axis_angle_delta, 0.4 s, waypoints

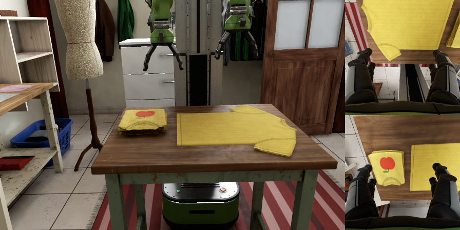R 349 -172 1005, 0 0 -100, 0 100 0, 126, tips 18 -74 147, 18 74 147, -18 74 147, -18 -74 147. L 370 118 1046, 0 0 -100, 0 -100 0, 126, tips 18 74 147, 18 -74 147, -18 -74 147, -18 74 147. Base. Camera 1451 -107 1182, -94 -3 -33, -2 100 -3

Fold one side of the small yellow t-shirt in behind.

right position: -0.2 0.4 -0.9; rotation: 0.01 -0.04 1.00 4.5; gripper: 10.8; thumb: 0.0 1.2 0.0; index: 0.0 -1.2 0.0; middle: 0.0 -1.2 0.0; ring: 0.0 1.2 0.0
left position: -0.7 0.5 -1.1; rotation: 0.00 -0.05 1.00 4.5; gripper: 10.6; thumb: 0.0 -1.2 0.0; index: 0.0 1.4 0.0; middle: 0.0 1.4 0.0; ring: 0.0 -1.4 0.0
base: 0.0 0.0 -0.1
